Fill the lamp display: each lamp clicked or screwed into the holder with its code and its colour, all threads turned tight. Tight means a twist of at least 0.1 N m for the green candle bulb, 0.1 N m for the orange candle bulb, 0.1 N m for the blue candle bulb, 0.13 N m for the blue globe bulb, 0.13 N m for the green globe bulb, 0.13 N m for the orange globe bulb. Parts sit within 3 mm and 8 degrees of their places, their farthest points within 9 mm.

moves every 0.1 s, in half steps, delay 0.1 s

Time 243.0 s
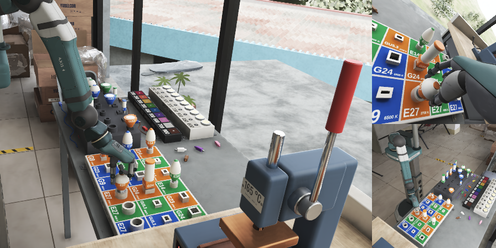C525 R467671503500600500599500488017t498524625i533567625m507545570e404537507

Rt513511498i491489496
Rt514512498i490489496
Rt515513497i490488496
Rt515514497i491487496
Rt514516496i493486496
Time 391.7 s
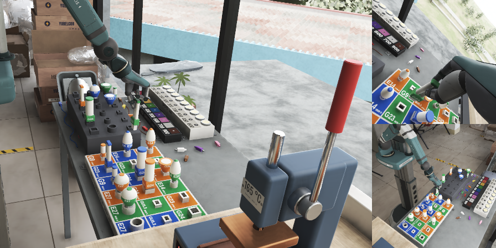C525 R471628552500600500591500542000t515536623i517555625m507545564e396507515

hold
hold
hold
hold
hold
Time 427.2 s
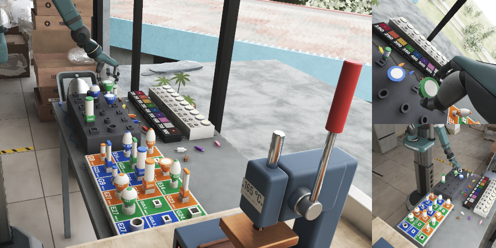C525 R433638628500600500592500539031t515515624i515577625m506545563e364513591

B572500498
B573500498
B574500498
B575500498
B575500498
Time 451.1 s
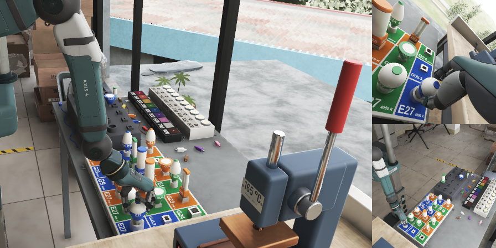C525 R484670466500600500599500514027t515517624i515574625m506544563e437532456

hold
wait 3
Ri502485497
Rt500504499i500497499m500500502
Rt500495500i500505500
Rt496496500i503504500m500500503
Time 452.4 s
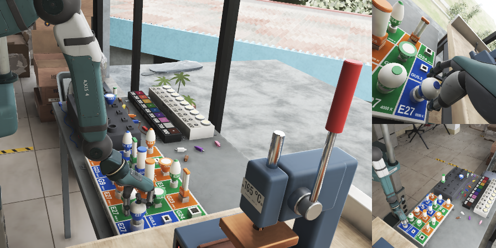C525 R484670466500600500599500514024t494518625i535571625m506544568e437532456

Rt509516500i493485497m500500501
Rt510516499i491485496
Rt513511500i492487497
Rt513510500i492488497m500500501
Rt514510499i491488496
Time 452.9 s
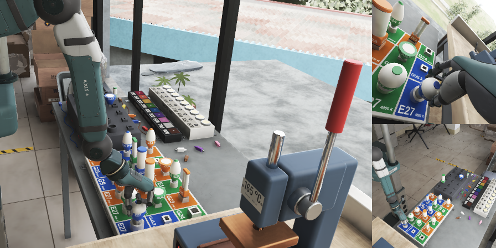C525 R484670466500600500599500514018t499523625i532568625m506544569e437532456

Rt514511498i490488496
Rt514513498i490488496
R497498499t514514497i491487496
Rt514516497i493486496
Rt512516496i495485496
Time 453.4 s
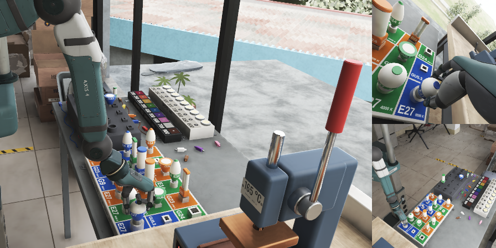C525 R484670466500600500599500514026t512518625i518573625m506544570e437532456

Ri498484497
Rt503498499i498502500
Rt501495500i499505500
Rt499495500i500505500
Rt492497500i507502500
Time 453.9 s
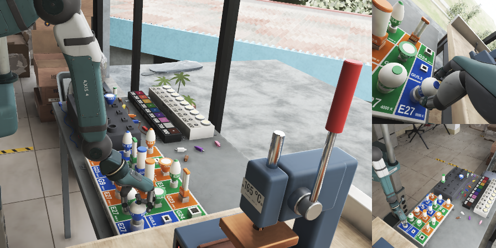C525 R484670466500600500599500514032t517514625i514577625m506544570e437532456

Rt484502500i516498500
Rt480506500i519493500
R500500500t485509500i514492500
Rt495511500i504490499
Rt505515500i496487498
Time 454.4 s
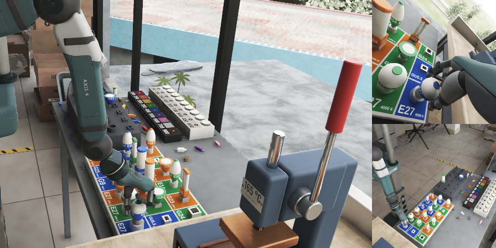C525 R484670466500600500599500514021t495521625i535569625m506544570e437532456

Rt510517499i492484496
Rt513511500i493487497
Ri492487497
Rt513510499i491488496
Rt514511499i490488496
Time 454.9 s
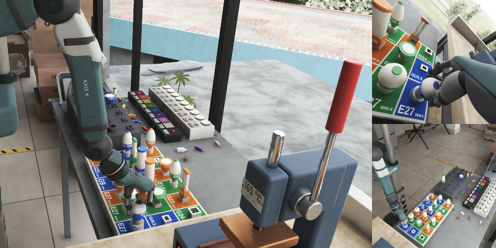C525 R484670466500600500599500514020t500522625i531569625m506544570e437532456

Rt515512498i490488496
Rt515514497i491487496
Rt515515497i492486496
Rt513516496i494485496
Rt511517497i497484497
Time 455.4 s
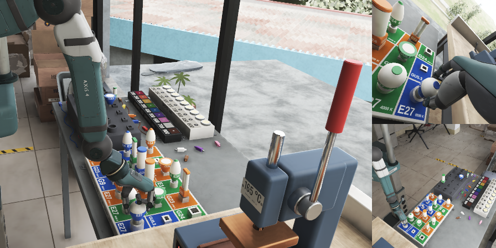C525 R484670466500600500599500514027t513517625i516573625m506544570e437532456

Rt505500499i498501500
Rt502496500i499504500
Rt501496500i499504500
R500500500t496497500i504503500
Rt487500500i512500500
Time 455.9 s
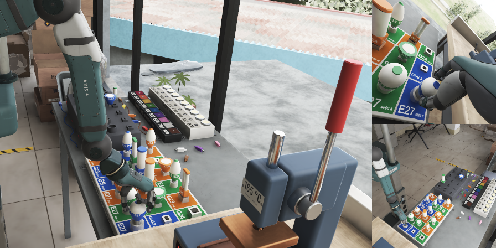C525 R484670466500600500599500514033t516513625i514578625m506544570e437532456

Rt481505500i519495500
Rt482508500i518492500
Rt491510500i509491500
Rt502513500i499488498
Rt509517500i492484497
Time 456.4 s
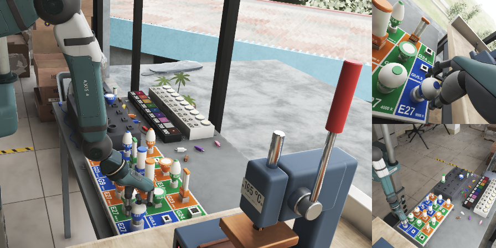C525 R484670466500600500599500514018t496523625i535568625m506544570e437532456

Rt513512500i492487497
hold
Rt513510499i492488496
Rt513511499i491488496
Rt514512498i490488496
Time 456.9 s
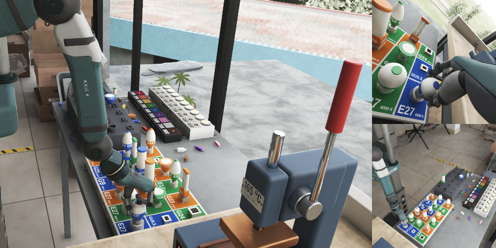C525 R484670466500600500599500514020t502521625i530569625m506544570e437532456

Rt514513497i490488496
Rt514514497i491487496
Rt513516496i493486496
Rt511517496i495485496
Rt505500499i496501500
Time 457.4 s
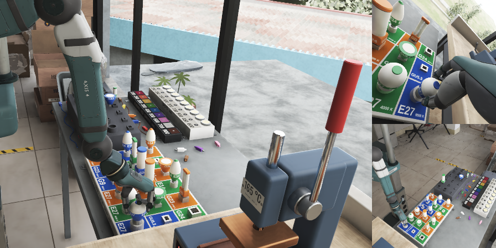C525 R484671466500600500599500514026t515517625i515573625m506544570e437532456

Rt502497499i498503500
Rt501495500i499505500
Rt498497500i501504500
Rt490499500i509501500
Rt482503500i517497500
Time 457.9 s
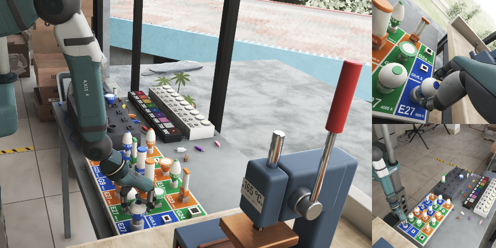C525 R484670466500600500599500514034t514513624i517578625m506544570e437532456

Rt480507500i519493500
Rt487509500i513492500
Rt498512500i503489499
Rt507516500i494486497
Rt510516499i491484496
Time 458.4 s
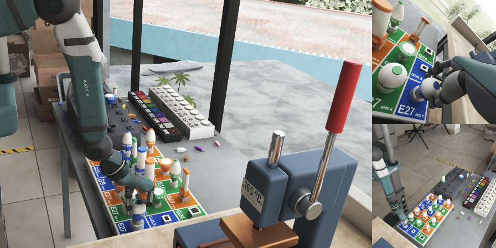C525 R484670466500600500599500514017t496524625i535568625m506544570e437532456

Rt513511500i492487497
Ri492487497
Rt514510499i491487496
Rt514511498i490487496
Rt514513498i490487496
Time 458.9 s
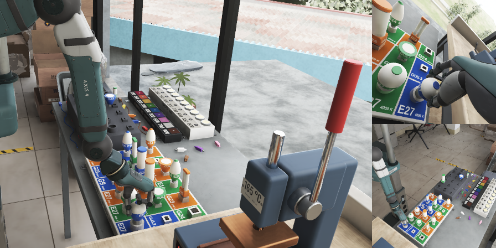C525 R484670466500600500599500514022t503520625i528570625m506544570e437532456

Rt514514497i491487496
Rt514516497i493486496
Rt512517496i494485496
Rt510517497
Rt503499499i497501500
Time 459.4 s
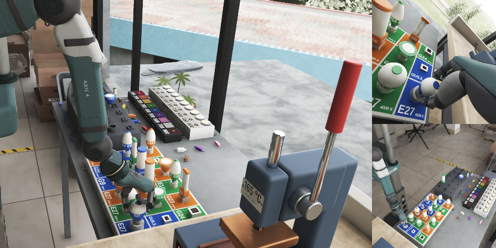C525 R484671466500600500599500514027t516517625i514573625m506544570e437532456

R498498501t501495499i499505500
Rt500495500
R500500500t494497500i506502500
Rt485501500i514499500
Rt480506500i519495500
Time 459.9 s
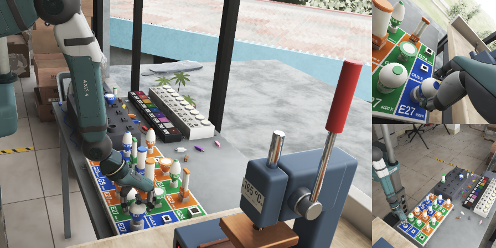C525 R484671466500600500599500514033t510512625i520577625m506544570e437532456

Rt483508500i516493500
Rt493510500i507491499
Rt504514500i497487498
Rt510517500i492484497
Rt512512500i492487497
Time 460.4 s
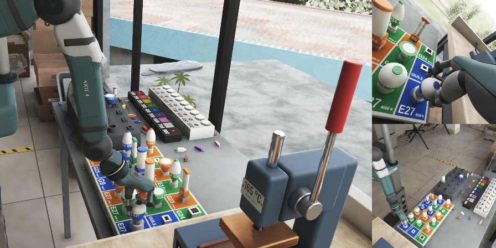C525 R484671466499600500599500514017t497524625i534567625m506544570e437532456

Rt512511500
Rt513510499i492488496
Rt513511498i491488496
Rt514512498i490488496
Rt515513497i490488496
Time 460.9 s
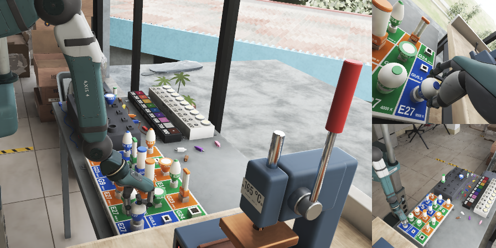C525 R484671466500600500599500514023t503519625i527570625m506544570e437532456

Rt515515497i492487496
Rt513516497i493486497
Rt511517497
Rt505500499i497501500
Rt502497499i498503500
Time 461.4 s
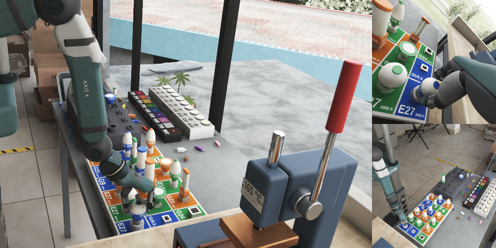C525 R484671466500600500599500514028t516516625i514574625m506544570e437532456

Rt501496500i499505500
Rt497497500i503503500
Rt489499500i511501500
Rt481504500i517496500
Rt480508500i518493500
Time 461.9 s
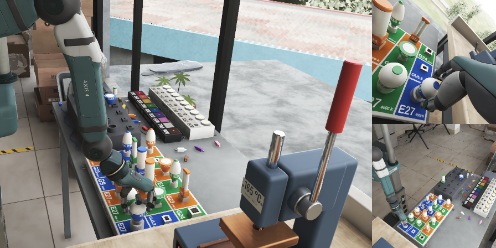C525 R484671466500600500599500514032t506513625i525577625m506544570e437532456

Rt489509500i511491500
Rt500513500i501489499
Rt508516500i493485497
Rt510516499i491484496
Rt512511500i492487497
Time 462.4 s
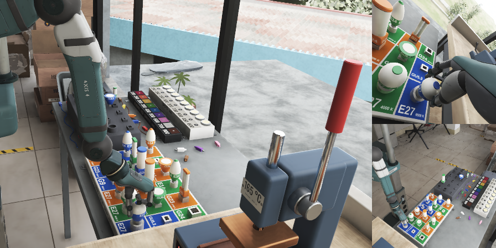C525 R484671466500600500599500514016t496524625i533567625m506544570e437532456

Rt513510500
Rt514510499i491488496
Rt514511498i490488495
Rt515512497i490488495
Rt514514497i491487496
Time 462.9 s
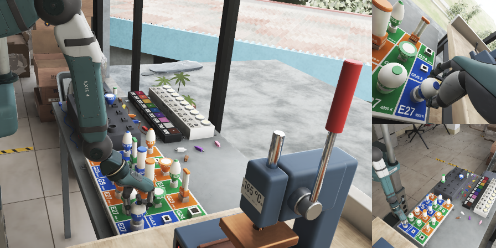C525 R484671466500600500599500514024t505519625i524571625m506544570e437532456

Rt514515497i493486497
Rt512516497i495485497
hold
Rt503498500i498502500
Rt501495499i499505500
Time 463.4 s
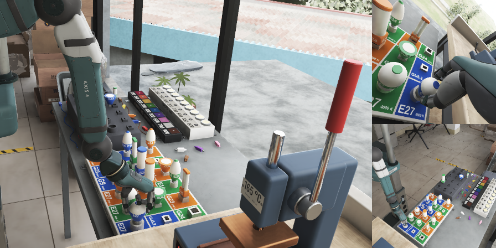C525 R484671466500600500599500514027t517517625i514574625m506544570e437532456

Rt499495500i500505500
Rt492497500i507502500
Rt483502500i515498500
Rt480507500i519494500
Rt485509500i514492500
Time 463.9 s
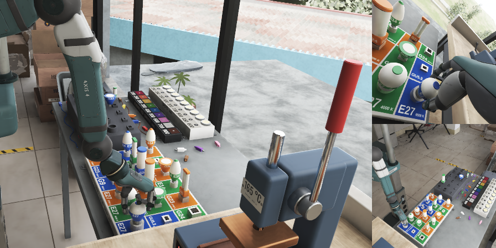C525 R484671466500600500599500514030t501514625i529575625m506544570e437532456

Rt496511500i505490499
Rt506515500i496486498
Rt510517499i492484496
Rt512511500i492487497
Rt513511500i492488497
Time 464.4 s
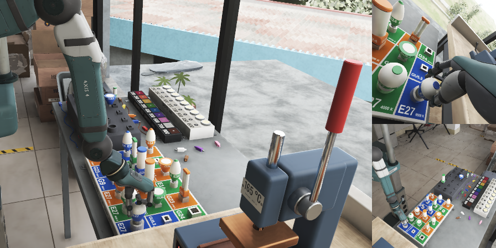C525 R484671466500600500599500514017t497524625i533567625m506544570e437532456

Rt513510499i491488496
Rt514511498i491488496
Rt515512498i490488496
R497500499t515514497i490487496
Rt515516497i492486496
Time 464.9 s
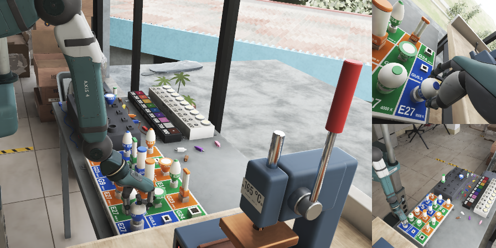C525 R484671466500600500599500514026t507517625i522572625m506544570e437532456

Rt513517496i494485496
Rt511518497i497484497
Rt505500499i497501500
Rt503496499i499504500
Rt501496500i499504500
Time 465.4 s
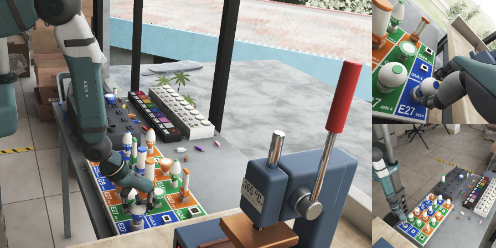C525 R484671466500600500599500514030t517515624i514576625m506544570e437532456

R500500500t495497500i504503500
Rt486500500i512500500
Rt481505500i519495500
Rt482508500i518492500
Rt491510500i509491499
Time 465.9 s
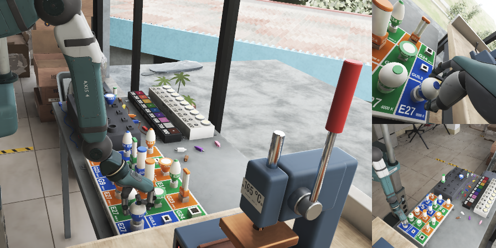C525 R484671466500600500599500514028t498516625i533574625m506544570e437532456

Rt502513500i499488498
Rt509517500i492485497
Rt513512500i492487497
hold
Rt513510500i492488497
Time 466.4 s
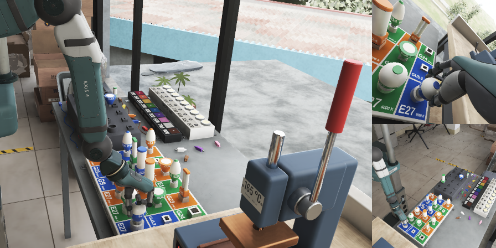C525 R484671466500600500599500514018t499523625i533568625m506544570e437532456

Rt513511499i491488497
Rt514511498i490488496
Rt514513497i490488496
Rt514514497i491487496
Rt513516496i493486496
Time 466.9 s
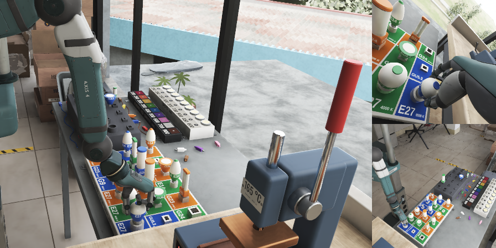C525 R484671466500600500599500514025t510518625i520572625m506544570e437532456

Rt511517497i496485497
Rt505500499i497501500
Rt502497499i498503500
Rt501495500i499505500
Rt498496500i501503500
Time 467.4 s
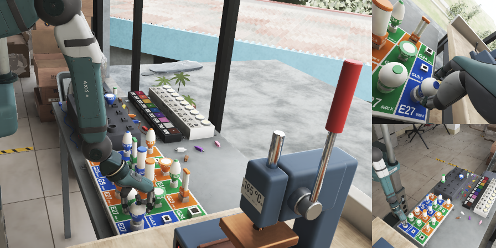C525 R484671466500600500599500514031t517514624i514576625m506544570e437532456

Rt490498500i509501500
Rt483503500i517497500
Rt480507500i519493500
Rt487509500i513492500
Rt497512500i502489499
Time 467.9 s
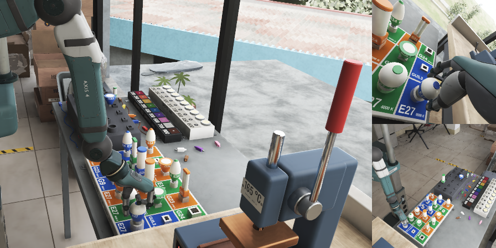C525 R484671466500600500599500514026t495517625i535572625m506544570e437532456

Rt507516500i494486498
Rt510517499i491484496
Rt513511500i492487497
Rt513510500i492487496
Rt514510499i491487496
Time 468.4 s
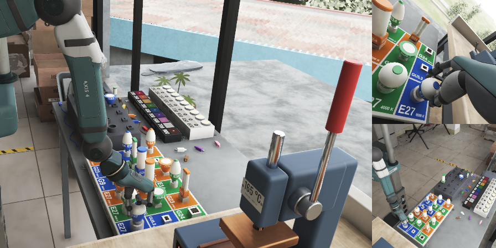C525 R484671466500600500599500514019t498522625i532569626m506544570e437532456

Rt515512499i491487496
Rt515513498i491487496
Rt515514497i491486496
Rt514515497i492485496
Rt512516496i493484496
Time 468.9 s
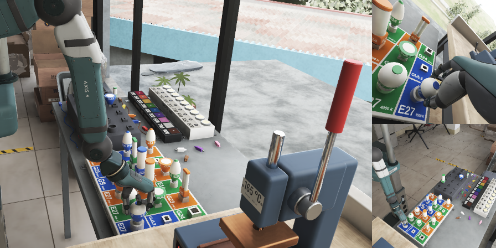C525 R484671466500600500599500514026t511517625i519573626m506544570e437532456

Rt510517496i497484496
Rt503499499i498502500
Rt501496500i500505500
R498498501t499496500
Rt493497500i505502500
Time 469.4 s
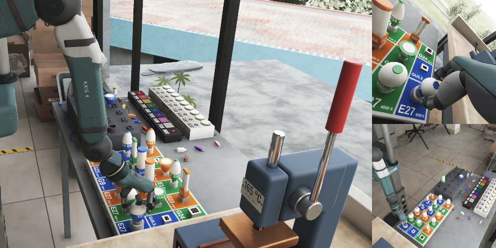C525 R484671466500600500599500514032t517514625i514577625m506544570e437532456

Rt485501500i513499500
Rt480505500i519495500
Rt483508500i517493500
R500500500t493510500i507491499
Rt504515500i497487498
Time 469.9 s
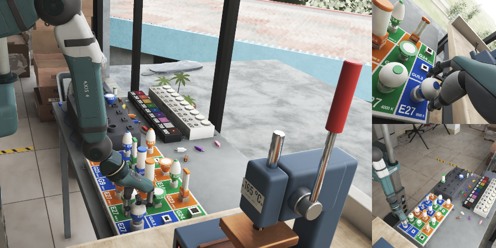C525 R484671466500600500599500514023t494519625i535570625m506544570e437532456

Rt511517500i492484497
Rt513511500i492487497
hold
Rt513510499i492488496
Rt513511498i491488496
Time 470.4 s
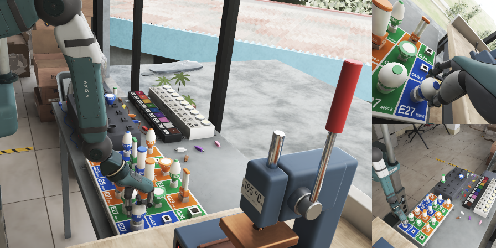C525 R484671466500600500599500514019t500522625i531568625m506544570e437532456

Rt514512498i490488496
Rt515513497i490488496
Rt515515497i492487496
Rt513516497i493486497
Rt511517497
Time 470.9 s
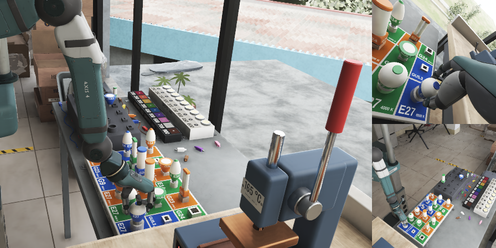C525 R484671466500600500599500514027t512517625i517573625m506544570e437533456

Rt505500499i497501500
Rt503497499i499503500
Rt501496500i499505500
Rt497497500i503503500
Rt488499500i510501500
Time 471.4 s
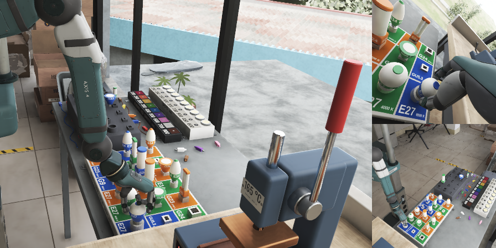C525 R484671466500600500599500514033t517513625i514578625m506544570e437532456

Rt481504500i517496500
Rt480508500i518493500
Rt489509500i511491500
Rt500513500i501489498
Rt509516500i494485497
